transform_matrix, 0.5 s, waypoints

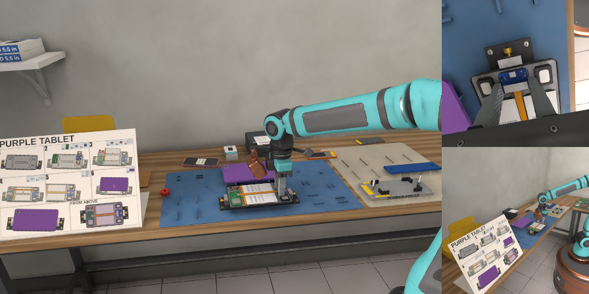R 440 217 42, 0 0 -100, -100 8 0, 37. Base. Camera -385 520 614, 89 -13 -43, -16 -99 -5
matrix: -0.076 -0.997 -0.002 0.440 -0.997 0.076 -0.003 0.217 0.003 0.001 -1.000 0.042; gripper: 0.037
base: 0.000 0.000 0.000

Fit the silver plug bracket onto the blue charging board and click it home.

matrix: -0.075 -0.997 -0.001 0.439 -0.997 0.075 -0.003 0.217 0.003 0.001 -1.000 0.051
